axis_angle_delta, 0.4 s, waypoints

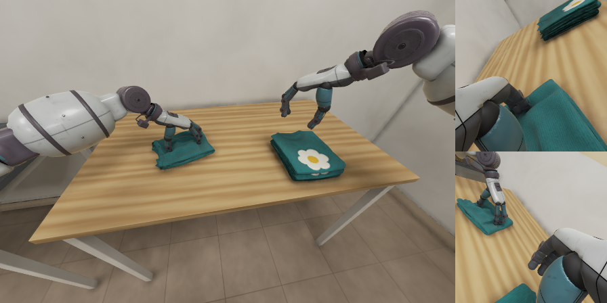R 655 -318 997, 7 4 -100, 82 57 8, 70, tips 21 13 153, 30 103 154, 5 103 155. L 798 80 824, 1 -1 -100, -35 94 -2, 113, tips 23 9 152, 30 -120 156, 6 -130 155. Base. Head -10 42. Camera 257 -15 1247, 73 -13 -67, -17 -98 0

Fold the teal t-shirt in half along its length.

right position: 0.0 0.0 0.0; gripper: 7.0; thumb: 0.0 0.0 0.0; index: 0.0 0.1 0.0; middle: 0.0 0.0 0.0
left position: 0.7 0.2 -0.2; rotation: 0.14 0.24 -0.96 1.5; gripper: 11.3; thumb: 0.0 0.0 0.0; index: -0.1 0.1 0.0; middle: 0.0 0.0 -0.1
base: 0.0 0.0 0.0
